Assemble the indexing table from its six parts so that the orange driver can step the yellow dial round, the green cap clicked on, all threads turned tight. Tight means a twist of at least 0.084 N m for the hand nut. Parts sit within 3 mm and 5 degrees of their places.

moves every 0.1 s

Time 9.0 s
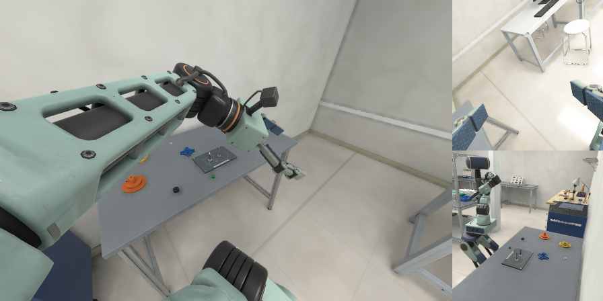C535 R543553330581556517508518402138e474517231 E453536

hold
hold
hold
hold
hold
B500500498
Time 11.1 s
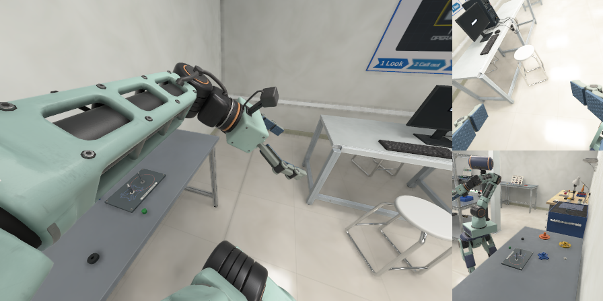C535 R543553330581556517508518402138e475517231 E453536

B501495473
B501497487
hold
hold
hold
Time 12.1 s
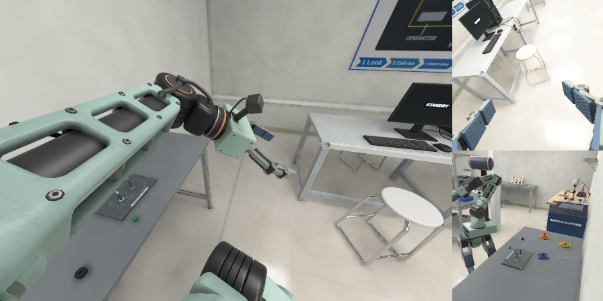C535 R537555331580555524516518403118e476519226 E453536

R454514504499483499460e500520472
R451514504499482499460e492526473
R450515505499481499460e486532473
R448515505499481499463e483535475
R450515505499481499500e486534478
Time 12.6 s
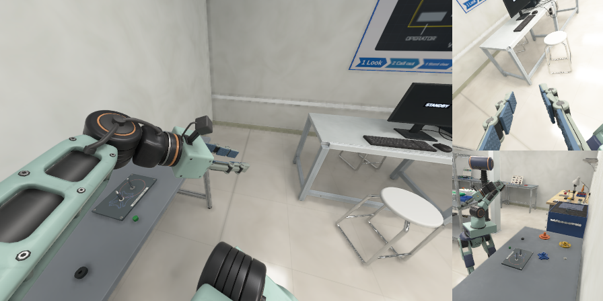C535 R510563333570553549548515414046e471535212 E453536

R450516505498481500500e488534480
R449515505498481500500e490533482
R449515505499480499500e492533484
R450515505499481499500e494531485
R449515504499481500500e495529489
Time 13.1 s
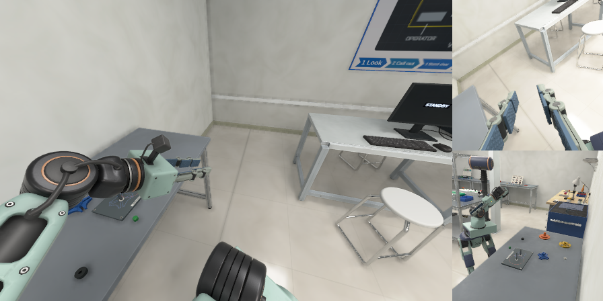C535 R480572335548552571578512438038e465553202 E453536

R448514505499480500500e495528491
R449514504498480499500e495525493
R449515505498480499500e496521494
R448515505499480499500e499516495
R447515505499480500500e501509496
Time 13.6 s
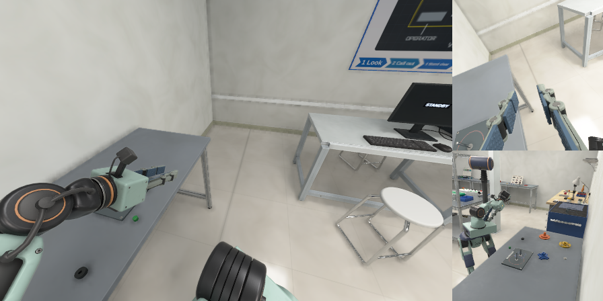C535 R453580337523552583595508469038e462567199 E453536

R447515504499480500500e500506499
R448515504499480499500e502499499
R448515504499480499500e504489501
R448514504498480499500e505477504
R448514504498480499500e506469507
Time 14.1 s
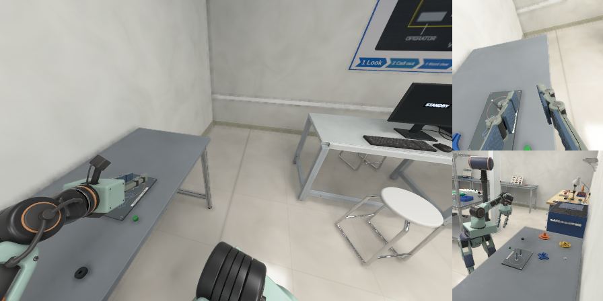C535 R425589339495553584600504503038e462566199 E453536

R448515504499480499500e509455513
R448515504499480499500e513439522
R448514503499480499500e514430534
R447515504499479499500e511430546
R447515504499479499500e506436555
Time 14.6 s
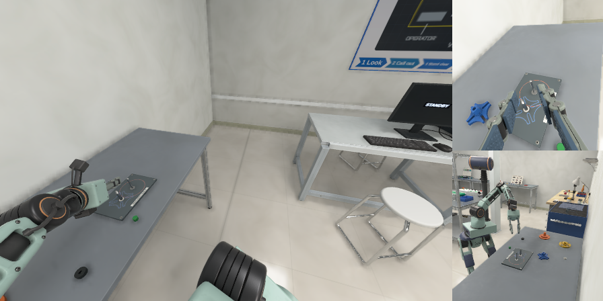C535 R400597340471555578594501534038e466537213 E453536

R447514504499480500500e500445561
R446513503498480500500e496455565
R447513503498480499500
R447513503499479499500
R447512503499479500500e489482567
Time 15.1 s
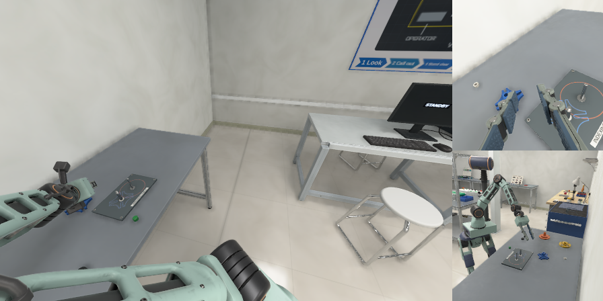C535 R370606341445558561574499568038e461518244 E453536

R448511504499480500500e488490564
R450511503498480499500e488496562
R461507504499484500500e492499550
R472504503499488501500e494502536
R477502502499491501500e492506522
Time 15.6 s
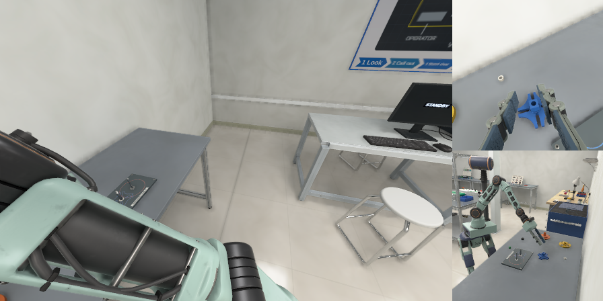C535 R348612342431559542552500585038e454517270 E453536

R478504503500492500500e488509513
R474507503500490499500e482514510
R465510503499486499500e476521512
R458513503499484499500e470529514
R454514504499483499500e465539512
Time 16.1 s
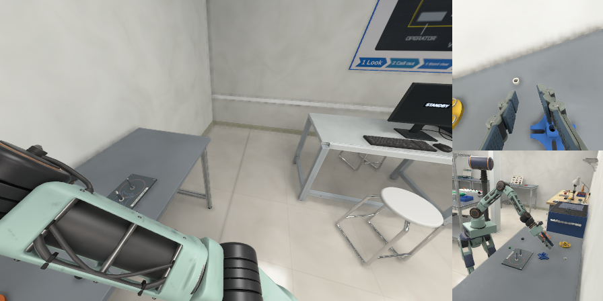C535 R333617343425561527534500594038e442527277 E453536

R453514503500482498500e462547509
R459515502500484498500e466549508
R468515501500488500500e473544508
R481516501500493501500e482533504
R491514500500497501500e489522499
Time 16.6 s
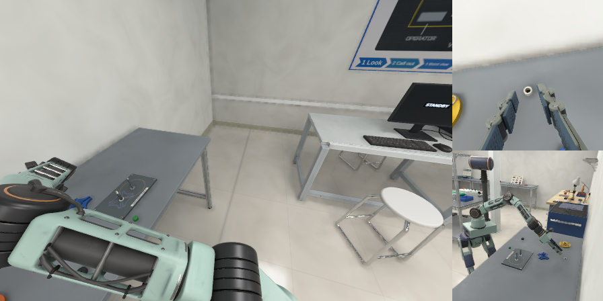C535 R314626344423564507510501600038e427550281 E453536

R497508499e494511497
hold
hold
hold
E503500
E519502
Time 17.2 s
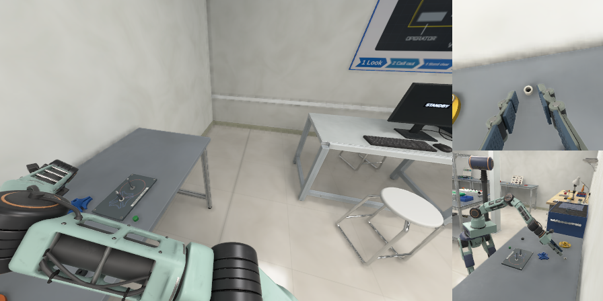C535 R314628344423563507510500600038e425553280 E453536

E547504
E581508
E611510
E632512
E641513
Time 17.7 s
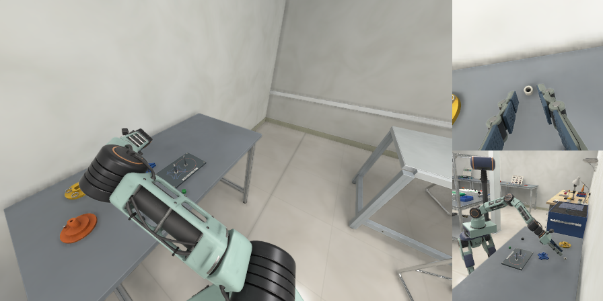C538 R379627415433563539551500586038e454552309 E478538

E637513
E620511
E592509
E555505
hold
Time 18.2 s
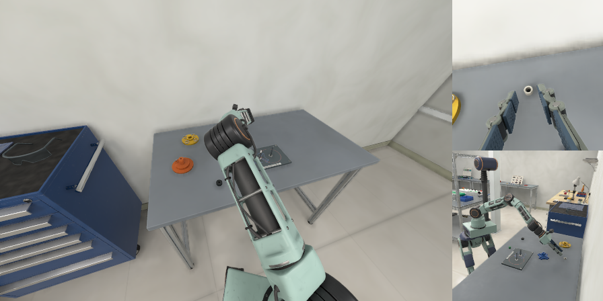C541 R500626454465563569589500545038e505551325 E511541

hold
hold
hold
hold
hold
R498506505e497511504
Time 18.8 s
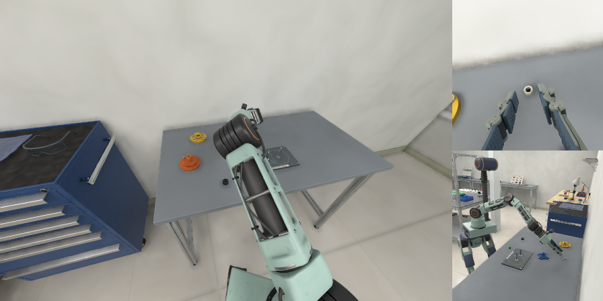C541 R512626454469563571592500540038e510551325 E515542

R495511511e494522507
R492516515e495528509
R492515516e497530510
R494512513
R496508509
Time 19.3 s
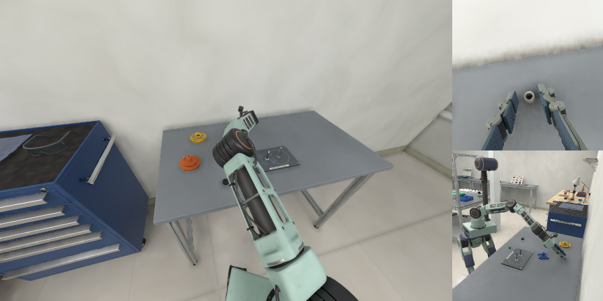C541 R509633461469563571592501540038e509564329 E515542

R499503505501500500500
hold
hold
R500500500500500500462
hold
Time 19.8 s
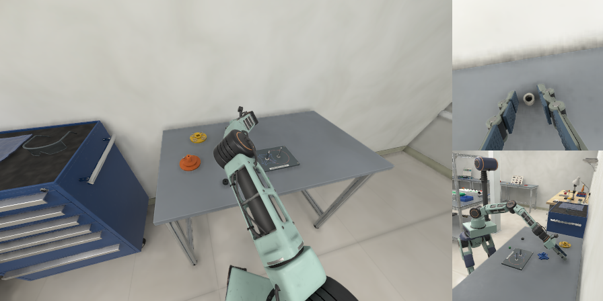C541 R508633462469563571592500540037e509565330 E515542

R500500500
hold
hold
hold
hold
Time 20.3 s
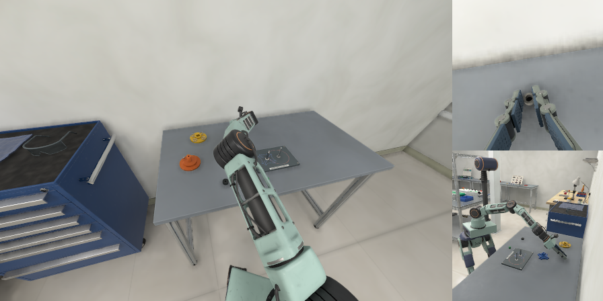C541 R508633462469563571592500540018e509565330 E515542

hold
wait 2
R500491500
R502482498
R506474490
R512473482
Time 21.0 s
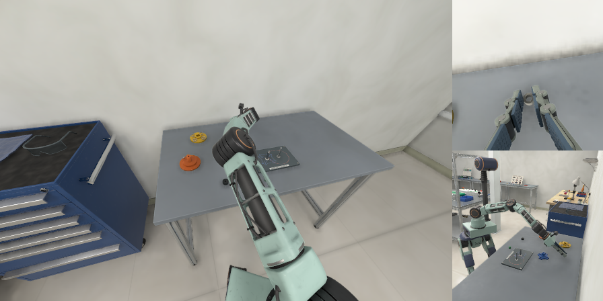C541 R510627460469563571592500540018e508561328 E515542

R519477470
R525487461e495464481
R528492456e498465481
R530494455e500469482
R530494454e502472482
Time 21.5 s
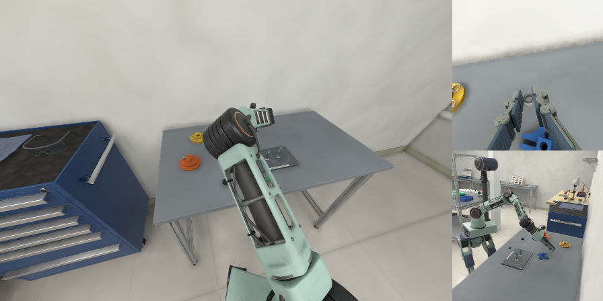C541 R523619440469562572592500540018e506543318 E515542

R530494455e504474483
R530494455e506475484
R530494455e508477485
R530494454e510478485
R530493454e512479486
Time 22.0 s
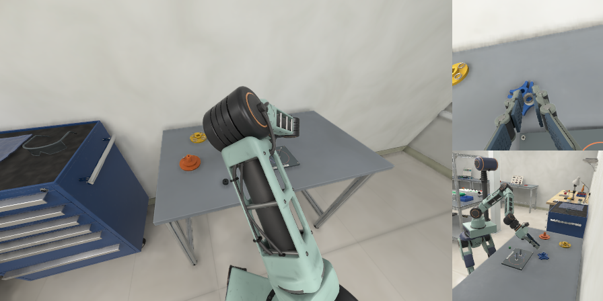C541 R540615416469562572592500540018e509529309 E515542

R530493455e513480486
R530494456e514482488
R526496463e513486490
R521498470499499500500
R512504481
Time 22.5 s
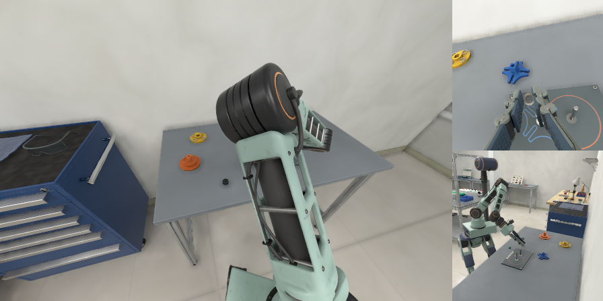C541 R553612397469562572592500540018e515520303 E515542

R507508491499500500500
R502507497
R501503499
hold
hold
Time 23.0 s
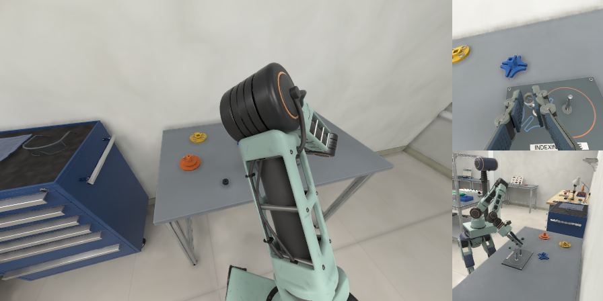C541 R556614393469563571592500540018e516521304 E515542

R502504501
R504507501
R503510501
R501510500
R500511500
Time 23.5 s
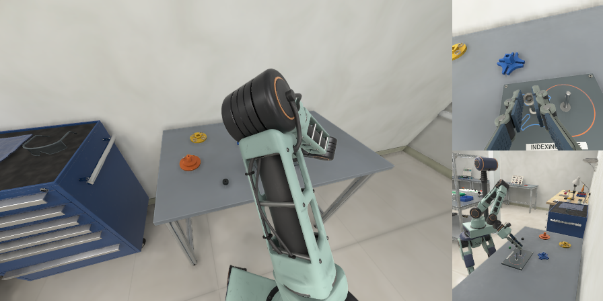C541 R557618393469563571592500540018e517523307 E515542

R500511500
R500513500
R500516500
R500518500
R500519500
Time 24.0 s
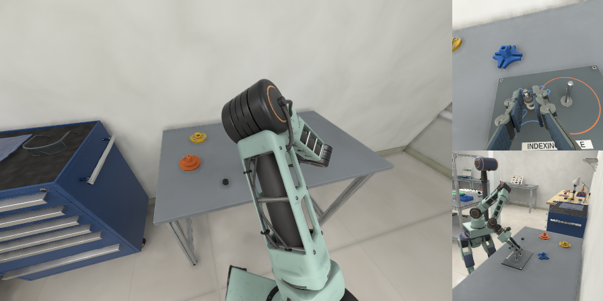C541 R557627393469563571592500540018e516528312 E515542

R499517500
R500511500e503505506
R500505500
hold
hold
R499501500500500500515
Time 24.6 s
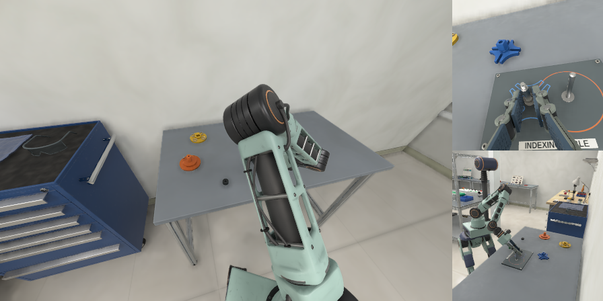C541 R557631393469563571592500540018e517531315 E515542

hold
hold
hold
hold
hold
R501495500
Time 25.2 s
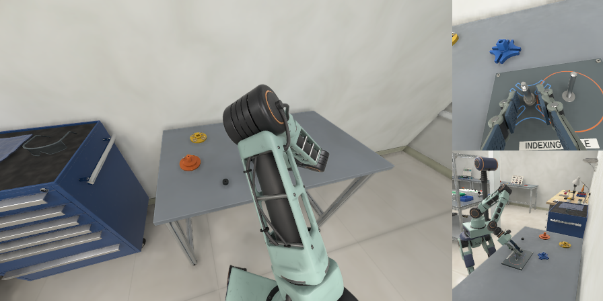C541 R557631393469563571592500540034e517531315 E515542

R502488498
R502477496
R501467494
R496462493499498500509
R487463492499496500500e499474469
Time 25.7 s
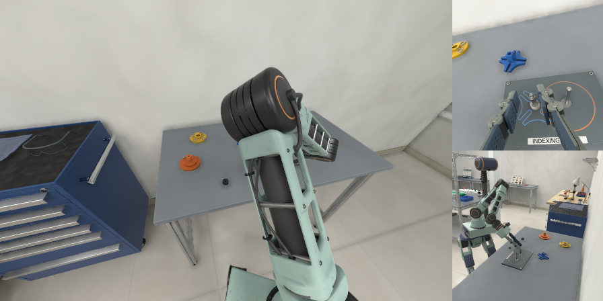C541 R556615390468563570591500542037e516523306 E515542

R475471494499493499500e496478470
R462483496499490498500e491487476
R451493498498488498500e488493481
R447499499498487498500
R448501499498487499500
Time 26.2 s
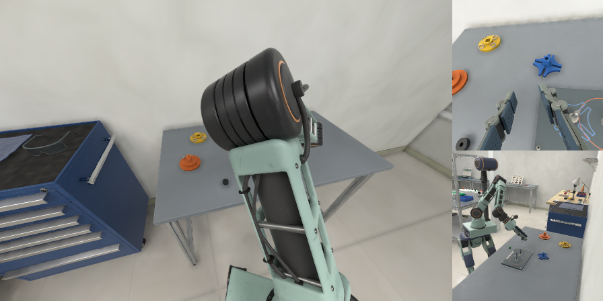C541 R533609388457566561581498559042e512516293 E515542

R446503499498487499500
R445503499498487498500
R446503498499487498500
R447502498499486499500e489503495
R447502499498487499500e490504497
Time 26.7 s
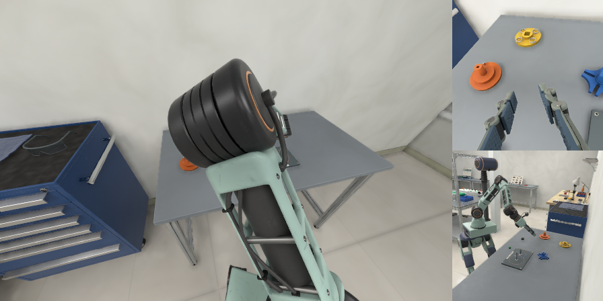C541 R504610387446570547564498577042e504517289 E515542

R447503499498487498500e487506498
R446503499498487498500e486508499
R447502499498487499500
R448502499499487499500
R453504498499488499500
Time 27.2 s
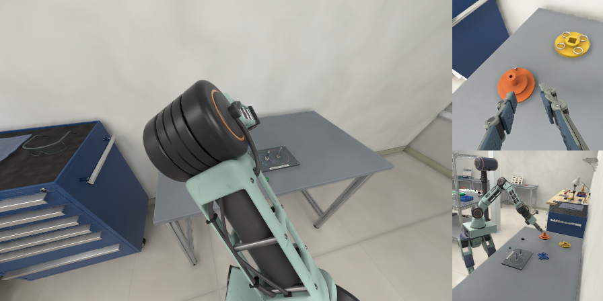C541 R478612386440573531546499589042e496522288 E515542

R461506499499491499500
R475509500499494499500
R487513499
R496512500
hold
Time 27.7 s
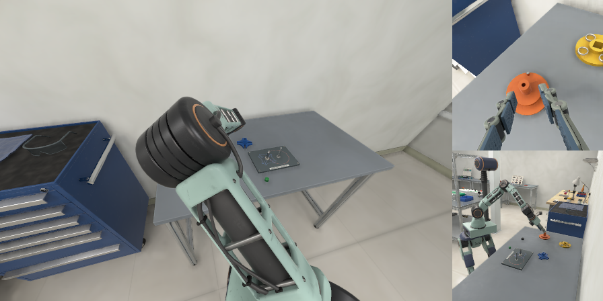C541 R466617385438575524537500593042e491527291 E515542

R501501500
hold
hold
R496504499
R491508499
